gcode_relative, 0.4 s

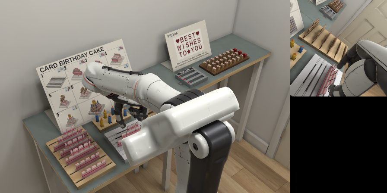R 532 -107 130, -5 2 -100, -3 -100 -2, 34, tips 21 28 177, 21 105 178, 9 61 104, -14 58 91, -31 56 80. Base. Camera -234 387 973, 63 -46 -62, -59 -81 0

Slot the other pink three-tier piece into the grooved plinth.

G91 G1 X38.2 Y65.7 Z22.3 A-0.4 B-0.6 C0.9 S39.3
M100 (thumb) 0.8 -4.0 0.0
M100 (index) 0.1 3.2 0.0
M100 (middle) 0.0 0.4 1.1
M100 (ring) 0.0 0.1 1.0
M100 (little) 0.1 0.1 4.4
